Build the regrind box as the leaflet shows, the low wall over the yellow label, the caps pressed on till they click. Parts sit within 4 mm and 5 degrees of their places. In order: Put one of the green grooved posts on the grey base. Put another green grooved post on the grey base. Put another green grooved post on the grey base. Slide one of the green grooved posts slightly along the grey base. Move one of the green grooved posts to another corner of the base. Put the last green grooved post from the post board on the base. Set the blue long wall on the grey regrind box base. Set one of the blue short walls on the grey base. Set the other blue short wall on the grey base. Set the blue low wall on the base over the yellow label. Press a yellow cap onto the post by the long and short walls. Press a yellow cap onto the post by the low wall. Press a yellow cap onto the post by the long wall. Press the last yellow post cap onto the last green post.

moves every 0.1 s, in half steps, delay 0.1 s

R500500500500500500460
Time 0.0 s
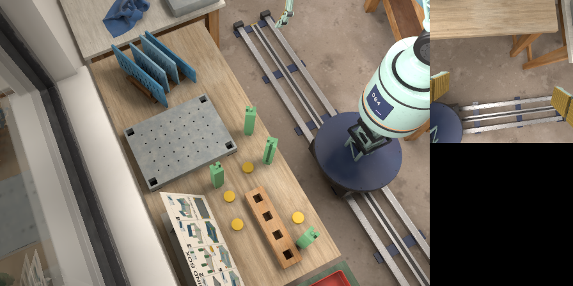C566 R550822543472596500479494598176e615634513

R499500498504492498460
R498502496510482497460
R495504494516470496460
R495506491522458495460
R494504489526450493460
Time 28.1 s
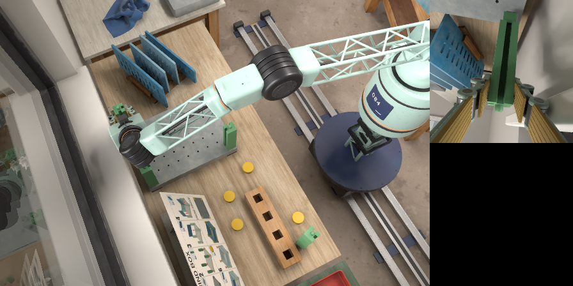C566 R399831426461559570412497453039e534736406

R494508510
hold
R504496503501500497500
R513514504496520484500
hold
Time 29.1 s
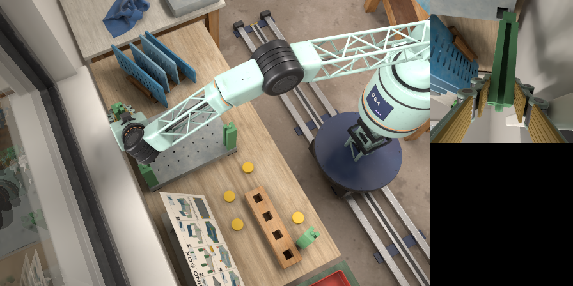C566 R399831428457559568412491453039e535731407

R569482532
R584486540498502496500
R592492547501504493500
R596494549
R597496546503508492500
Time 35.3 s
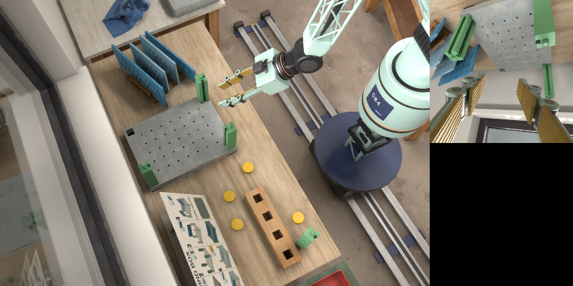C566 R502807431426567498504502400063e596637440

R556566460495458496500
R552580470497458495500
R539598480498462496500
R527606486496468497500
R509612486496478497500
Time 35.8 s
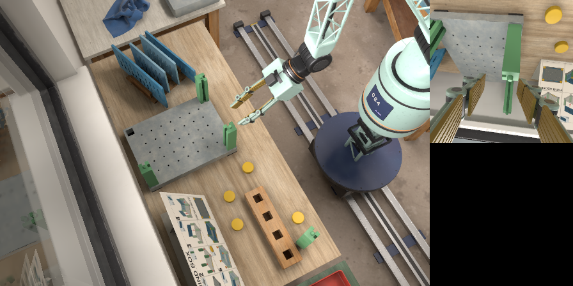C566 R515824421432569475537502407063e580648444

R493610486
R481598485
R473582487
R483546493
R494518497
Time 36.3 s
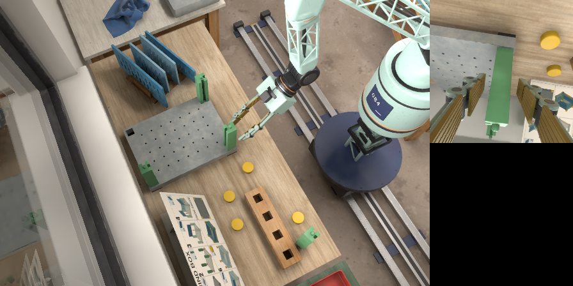C566 R513852417436569467546500411063e553676443

hold
hold
R488524495
R478544489499502498500
R472556485
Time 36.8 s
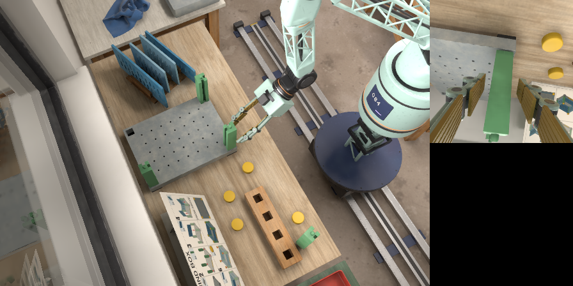C566 R511855416436569467546500411063e550681441

R475550486
R478544489
R481542490
R488524495
hold
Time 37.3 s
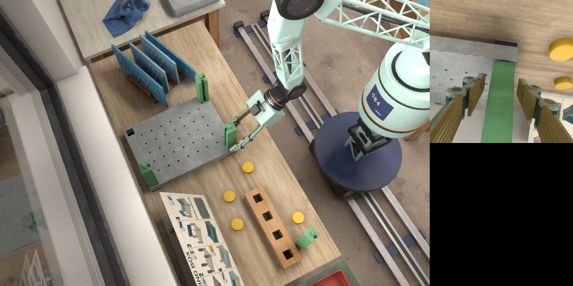C566 R506867413436569467545499411063e544691439

hold
hold
R500500500502500499460
R500500500500500500460
R500500500500500500460
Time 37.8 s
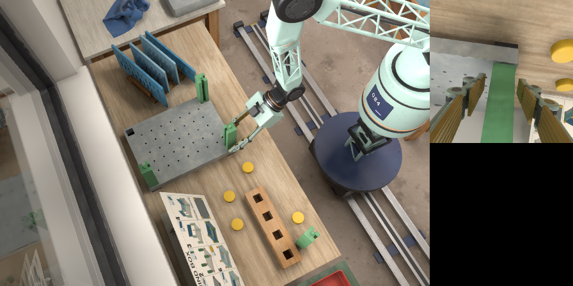C566 R505868413436570467545500411063e544692438

R500500500500500500460
R500500500500500500460
R500500500
hold
hold
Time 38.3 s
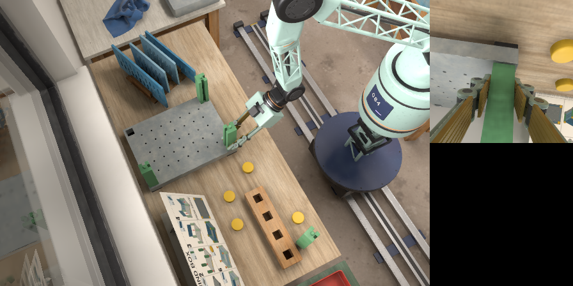C566 R505868413436570467545499411039e544692438

R505498502
R509498504
R515500508
R523502510
R532502513
R534502514
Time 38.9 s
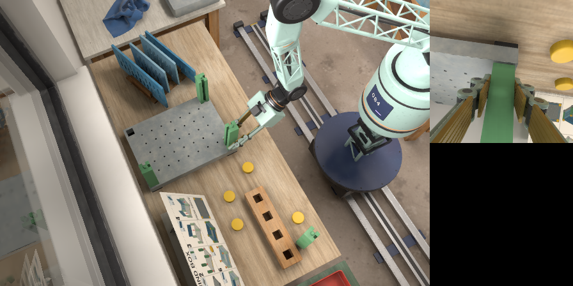C566 R506867414434567466545500411040e543694439

R536500513501502497500
R539500514
R538500512
R532500510
R526500507
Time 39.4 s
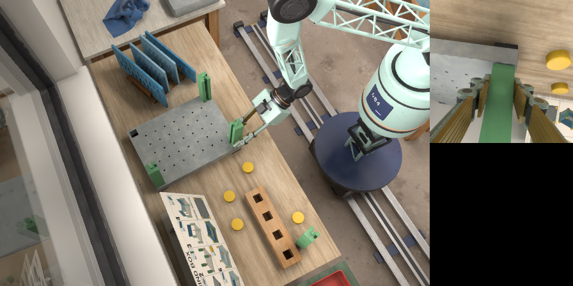C566 R511868416435568466546501411040e542695441

hold
hold
hold
hold
R516500505
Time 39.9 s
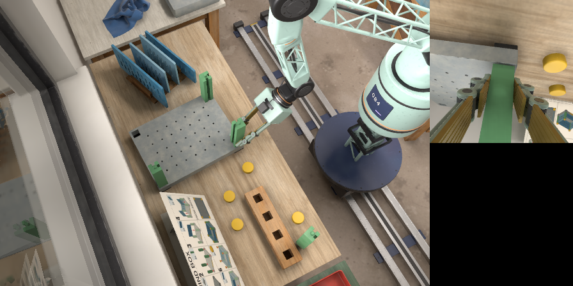C566 R513868417435569467547501411040e542694441

R522500507
R525500509
R528500510
hold
hold
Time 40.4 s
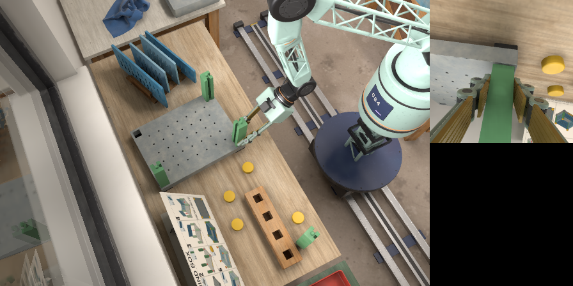C566 R515868418435568466547501412040e541695443

R508500503
R503500501
hold
R502500499
hold
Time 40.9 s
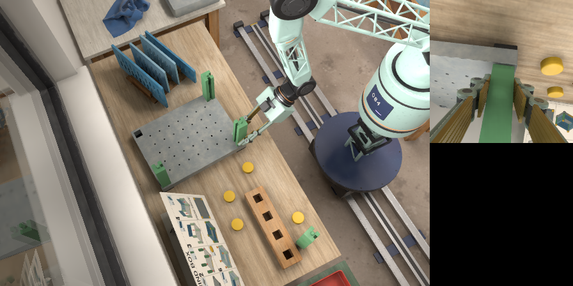C566 R516868418437570467546500411040e542694442

hold
R503500501498504501524
hold
hold
R502500499498502501500
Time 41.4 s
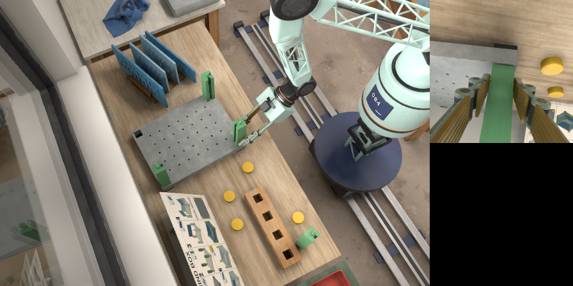C566 R516868418436570468546500411052e542694442

hold
hold
hold
hold
hold
R500470500
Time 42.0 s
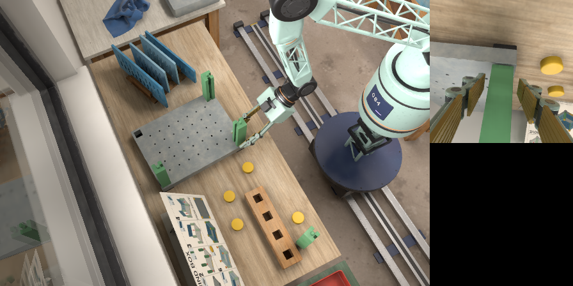C566 R516868418436569467545500411064e542694441

R500438500
R501412502
R498408501
R497400499
R498390501499498503500
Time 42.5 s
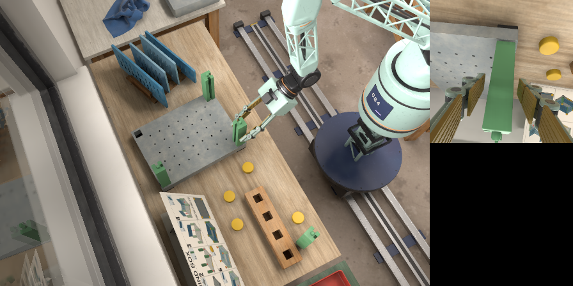C566 R516850418436569468545500411064e553677443

R495388503498498505500
R490388507497496506500
R487394514495496507500
R481404528495496507500
R475434551495496507500
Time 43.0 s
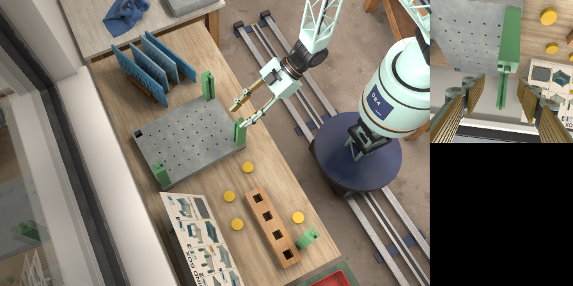C566 R514821420433566465547500412064e578650450

R469464575495496507500
R466492595496496509500
R468506603494496510500
R471512608494498510500
R469514609495498507500
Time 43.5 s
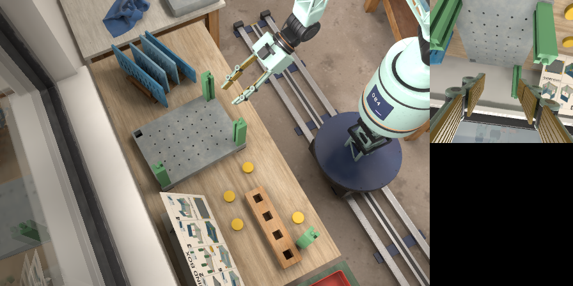C566 R505815445430559460550500413064e580648476

R468512607
R464512607
R456516602
R452520593
R455528564
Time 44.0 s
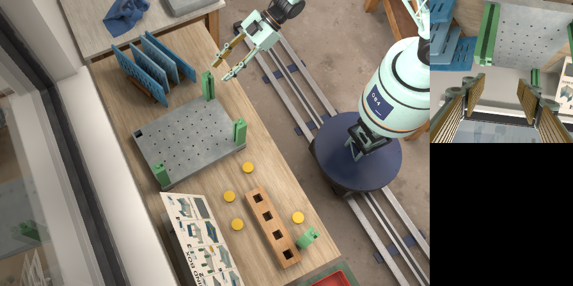C566 R495819471430557458551499414064e577655499

R464530535
R479522511
hold
hold
hold
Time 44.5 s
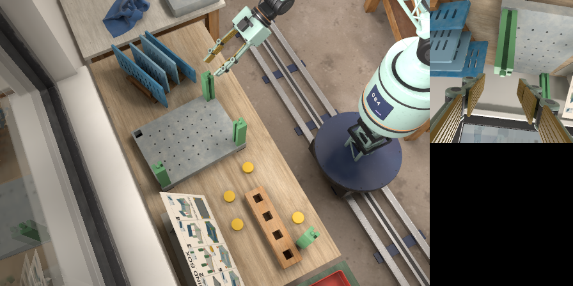C566 R490824476429557458551499414064e573660503

R493520495
R485538490503502501500
R479552486
R481550485
R484546490
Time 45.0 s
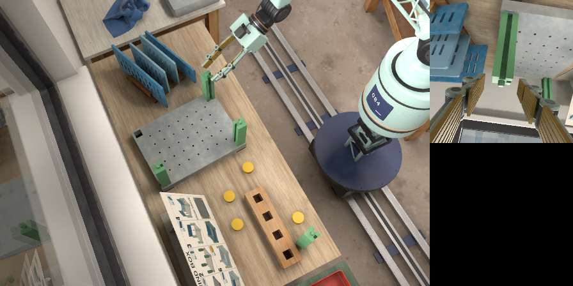C566 R487831474429558460550501413064e568665502

R482544491
R486540491
R486534491
R490522494
hold
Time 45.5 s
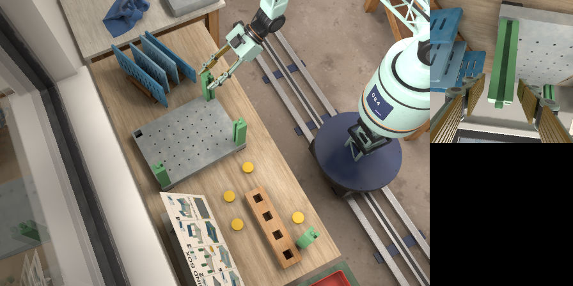C566 R483842472429557460550501413064e559676501

hold
hold
R500500500500500500460
R500500500500500500460
R500500500500500500460
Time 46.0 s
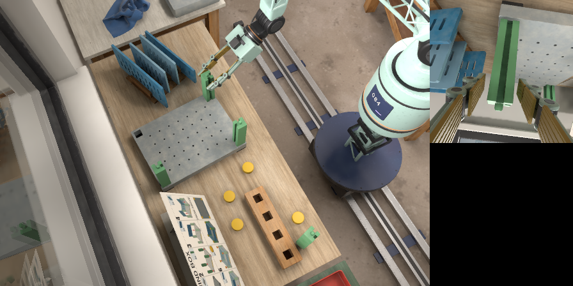C566 R483842471429557460550501413051e558676501

R500500500500500500460
R500500500500500500460
hold
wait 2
R500470500
R500442500
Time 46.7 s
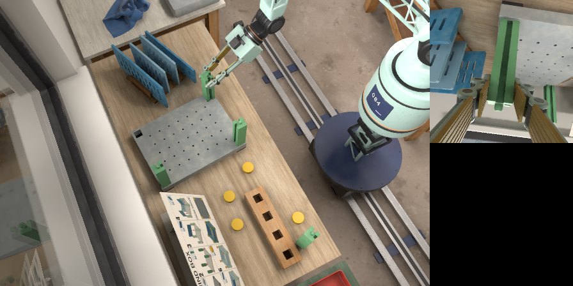C566 R483842471429557460550501413039e558676501

R493430495
R477444487
R446462470
R422472455
R408484444
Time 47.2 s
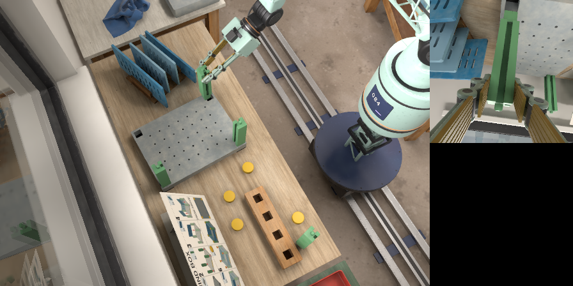C566 R478829469429558459550500413039e566665495

R404486442
R405488444
R404492442499502503500
R406496441
R404498442
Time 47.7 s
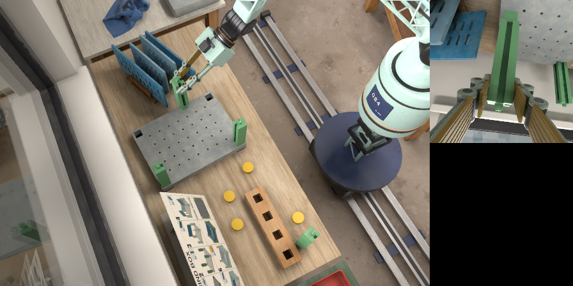C566 R453826454430558459551500414039e560669481

R404502442
R405502444
R405502444
R403504445
R404508446
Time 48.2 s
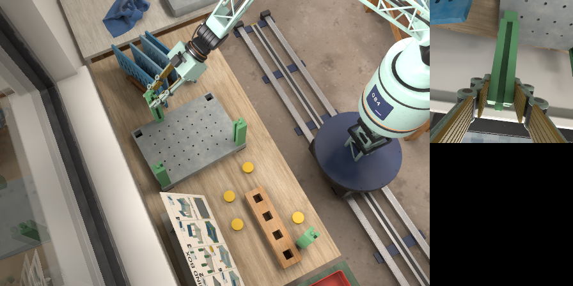C566 R425827437430559459551500414039e549680468

R409512451
R432518461
R458524477
R482518491
hold
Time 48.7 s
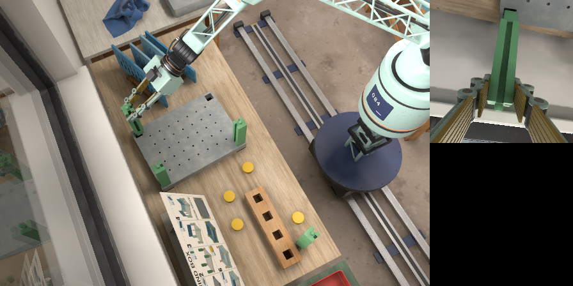C566 R408831428429558459550500413039e542691462

hold
hold
R502502499
R502504499
R501510502
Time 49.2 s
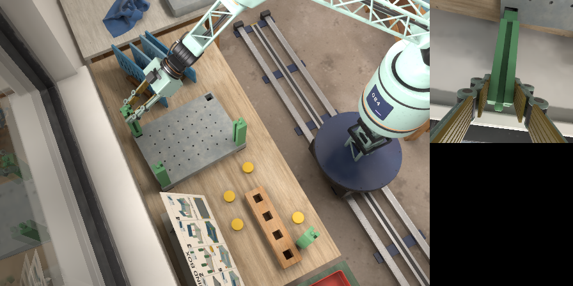C566 R408832427429557459550501413039e542692462

R500518500
R500522500
R500524500
R500528500
R502528499
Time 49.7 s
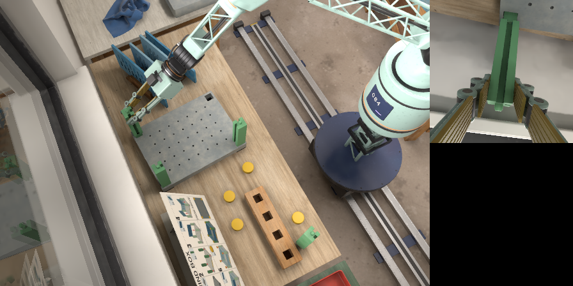C566 R408836428429557460550501413039e540695462

R502526499
R502520499
R501512502
hold
hold
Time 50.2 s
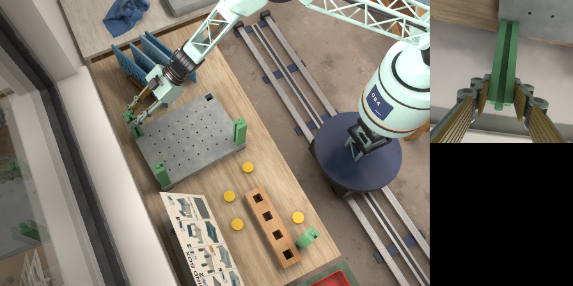C566 R408842427429557459550501413039e538699462

R500502500
R500502500500500500523
hold
hold
hold
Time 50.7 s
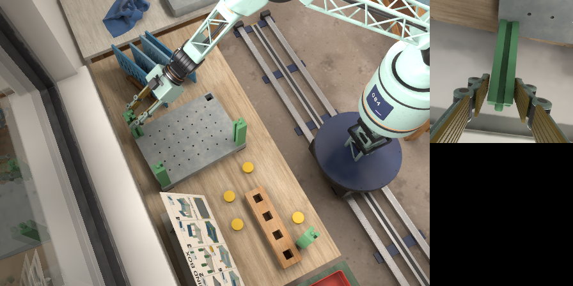C566 R408842428429557459550501413054e538699462

R500500500
hold
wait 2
R502466499
R505432497
R515404494
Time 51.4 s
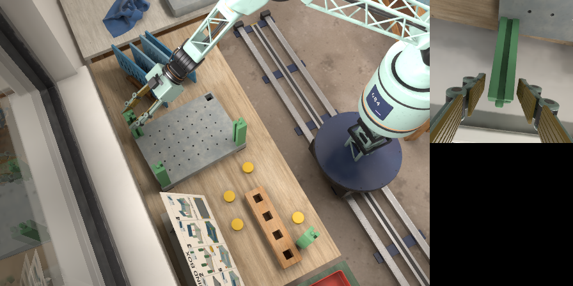C566 R408836427428557459550501413063e541694462

R523400488
R541402479501498497500
R559408471
R574428461501496497500
R584446454501496497500
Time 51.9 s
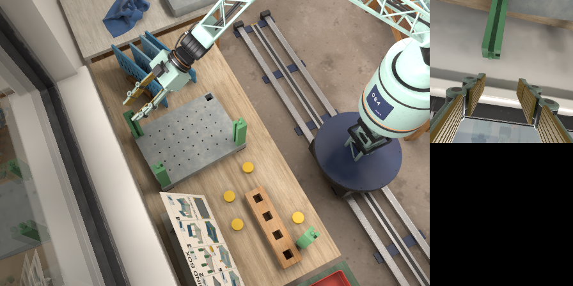C566 R418814423429557460550501413063e552677459

R592462447501496497500
R596476443500494496500
R597490440502494495500
R596500438502494495500
R597508436500492496500
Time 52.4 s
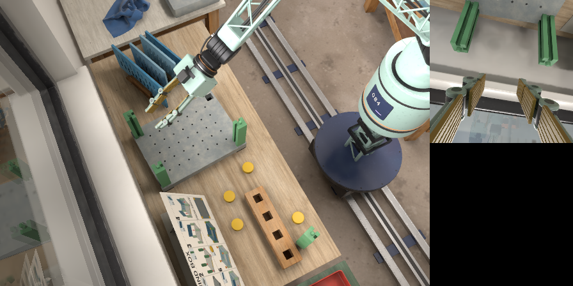C566 R445806407431559459552501415063e569658450

R596512434500492496500
R595518432502492495500
R593520431
R593522431502494495500
R592524429502492495500
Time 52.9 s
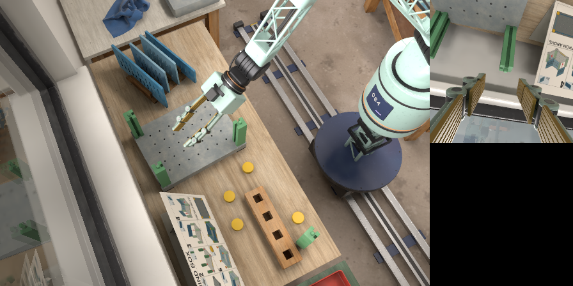C566 R467809393433560457555501417063e575653441

R589524429500492496500
R589526429500494496500
R588524427500494496500
R588524427500492496500
R586524428501492497500
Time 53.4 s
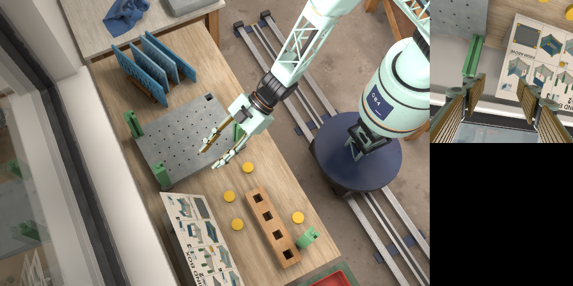C566 R490815374436562454559501419063e581651427

R589524429501494497500
R590522426501494497500
R589520429500494496500
R588518431501494497500
R591516432501494497500
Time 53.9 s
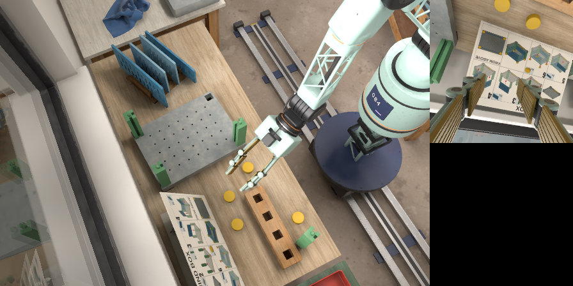C566 R513821356439564453562501422063e587652411

R592514434501494497500
R593512436501494497500
R595510436499494498500
R596508438499494498500
R598506442
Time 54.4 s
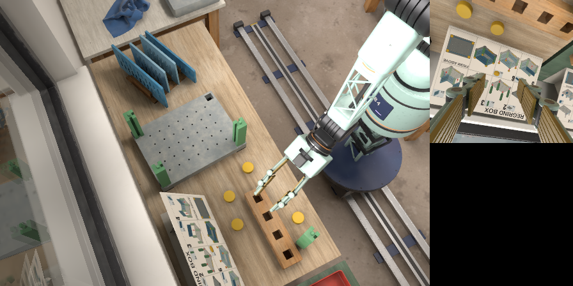C566 R540824338442565450565501424063e601652390

R600504445501496497500
R602504449501494497500
R601502452
R605504454
R602504458501498497500
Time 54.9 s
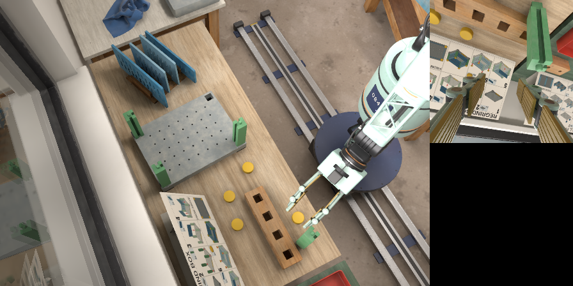C566 R564825326444565449567500426063e615652377

R577512466
R551518476
R523516488
R509506495
hold
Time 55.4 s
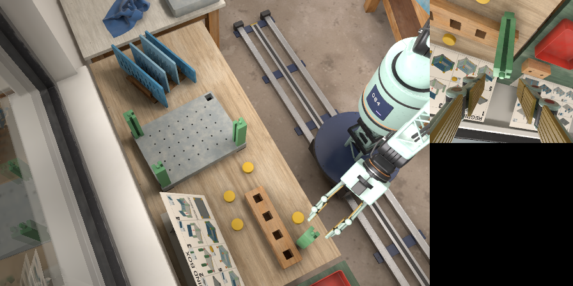C566 R579828319444566450567500426063e628654366

hold
R492520493500498500500
R485540488
R480554483
R482550487
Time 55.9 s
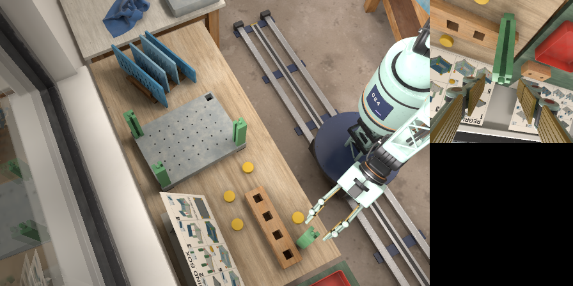C566 R577835317445566449568500427063e624660361

R484546486
R485546485
R489540488
R488534490
R492524493
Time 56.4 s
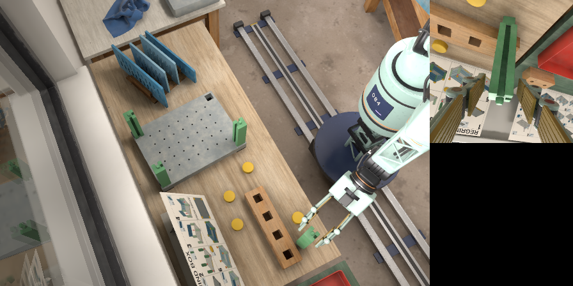C566 R573846314445566449568500427063e617672353

hold
hold
hold
R500500500500500500460
R500500500500500500460
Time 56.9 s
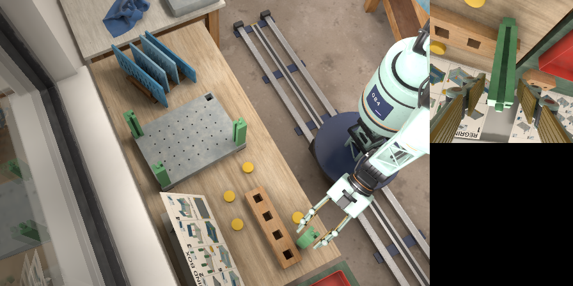C566 R573847313445566449568500427063e617673352

R500500500500500500460
R500500500500500500460
R501500502500500500460
R500500500500500500490
R500500500500500500490
R500500500500500500490
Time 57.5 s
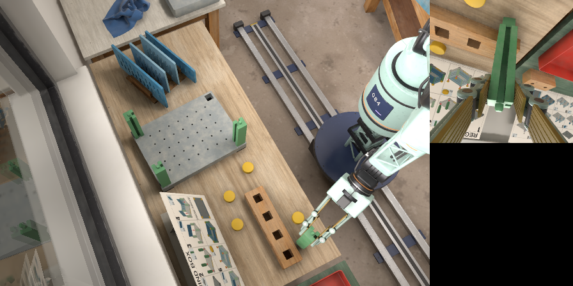C566 R573847313445566449568500427039e617673352

hold
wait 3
R498470501
R496440505500502500500
R484424526499508498500
R470430545500516500500
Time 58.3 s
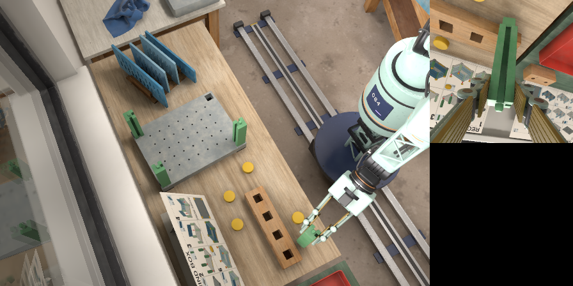C566 R571837315444566450566500425039e620663360

R450446564500522500500
R442456578501526502500
R432468585501528502500
R427476585499530503500
R428482587501532502500
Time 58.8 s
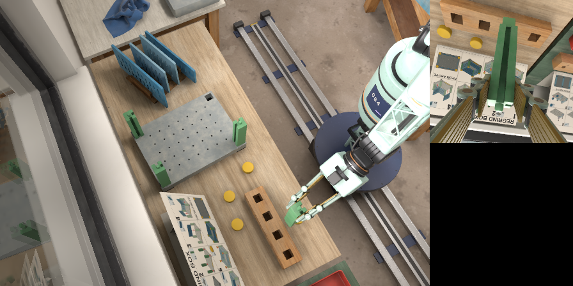C566 R558827333436566461552499414039e618654373

R427488585501534502500
R427488585501534502500
R426490586502534504500
R426492586504536503500
R426494586502538504500
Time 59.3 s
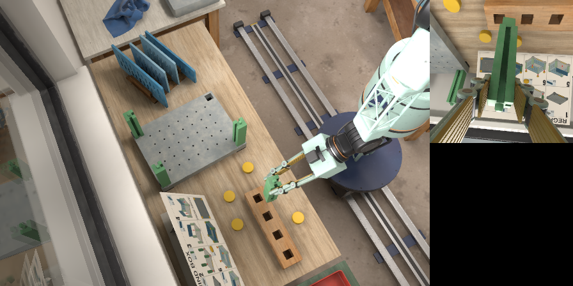C566 R539824355428566479526499404039e611651383

R426494586501538502500
R426496586501538502500
R428496587503538501500
R428496587504538503500
R429498589502538504500
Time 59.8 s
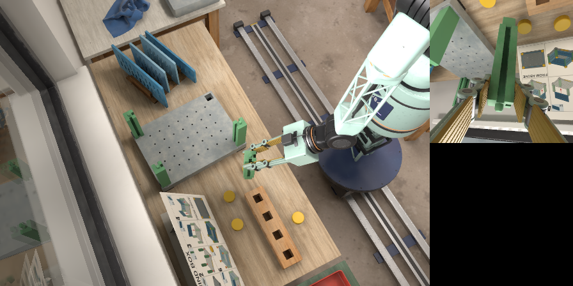C566 R518822379426567506492499400039e601651392

R430500591502538504500
R433500592502538504500
R436500592502538504500
R439500595502538504500
R443502598503536501500
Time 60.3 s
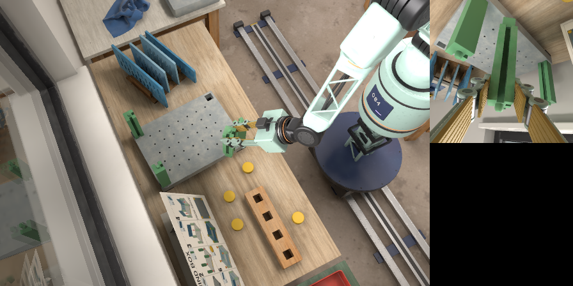C566 R500822403431566530459499409039e591655400

R446502600503534501500
R452502602502534504500
R455504605502534504500
R462506608504534503500
R467508610503532501500
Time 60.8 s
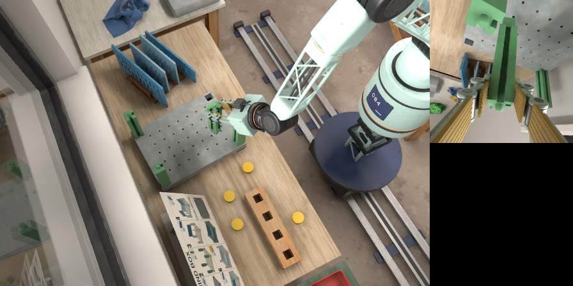C566 R489823427442567547436499423039e581658408

R473508609501530502500
R479510610501528502500
R484514612503528501500
R490516611504526503500
R496520604504522503500
